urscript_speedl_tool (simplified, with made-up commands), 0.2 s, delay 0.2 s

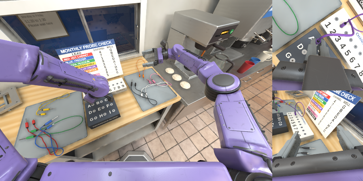R 55 366 571, -96 28 9, 0 -30 95, 94. L -277 469 306, -57 80 20, 34 0 94, 12. Base. Head 0 52. Camera 596, 0 78 62, 100 0 0

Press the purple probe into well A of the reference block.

right: speedl(in_tool([0.000, 0.000, 0.000, 0.00, 0.00, 0.00]), a=5)
right: rq_move(0)
left: speedl(in_tool([-0.006, -0.001, 0.010, 0.00, 0.00, 0.00]), a=5)
left: rq_move(255)
set_base([0.000, 0.000, 0.00])
set_head([0.00, 0.00])
